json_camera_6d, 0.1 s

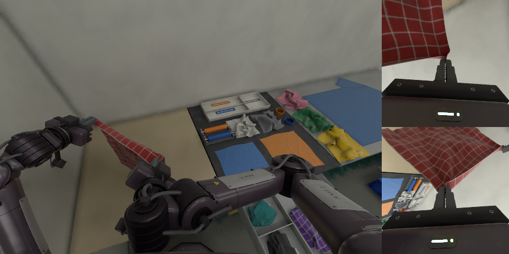R -100 105 455, -16 -24 96, -77 -58 -27, 2. L -356 -23 568, 11 -38 92, -94 -33 -3, 2. Base. Head 0 49. Camera 1591, 0 -66 -75
{"right": {"position": [-0.100, 0.105, 0.455], "rotation": [-0.617, 0.782, 0.090, -0.771, -0.577, -0.270], "gripper": 0.002}, "left": {"position": [-0.356, -0.023, 0.568], "rotation": [-0.315, 0.863, 0.394, -0.943, -0.332, -0.026], "gripper": 0.002}, "base": [0.000, 0.000, 0.000], "head": [0.001, 0.849]}

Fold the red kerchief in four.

{"right": {"position": [-0.100, 0.105, 0.455], "rotation": [-0.618, 0.781, 0.090, -0.770, -0.578, -0.269], "gripper": 0.003}, "left": {"position": [-0.356, -0.024, 0.568], "rotation": [-0.315, 0.863, 0.395, -0.943, -0.332, -0.027], "gripper": 0.003}, "base": [0.000, 0.000, 0.000], "head": [0.001, 0.849]}
